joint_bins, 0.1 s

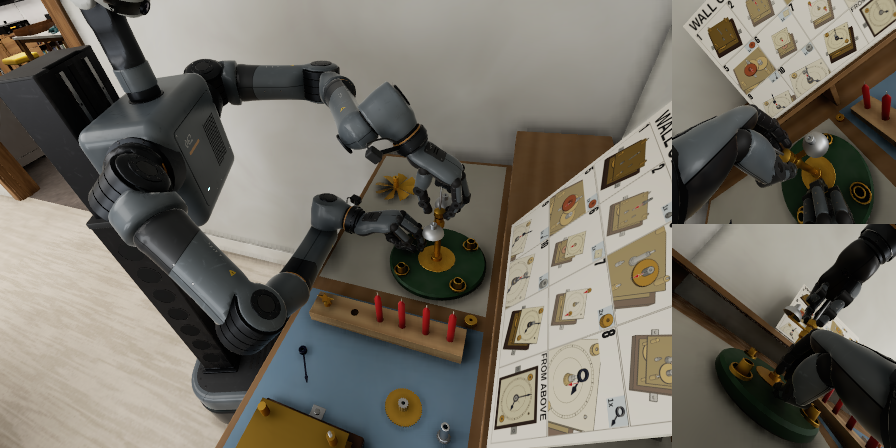R joints 40 41 -81 107 -32 -102 109, 564 -124 41, 64 -32 -70, 62 -32 72, 11, tips 17 33 123, 25 61 124, 6 61 124, -13 40 67. L joints 80 22 -67 89 51 -74 61, 604 -150 163, -1 -1 -100, -92 38 0, 22, tips 16 -27 124, 25 -65 124, 6 -66 124, -14 -43 56. Torso joints 562. Base. Camera 475 -691 629, -11 74 -66, 99 2 -14

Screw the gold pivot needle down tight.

128 128 128 128 128 128 128 82 128 128 128 128 128 128 128 128 128 128 128 128 133 116 126 115 125 106 161 60 128 129 128 128 128 128 128 128 128 128 128 128 128 128 128 128
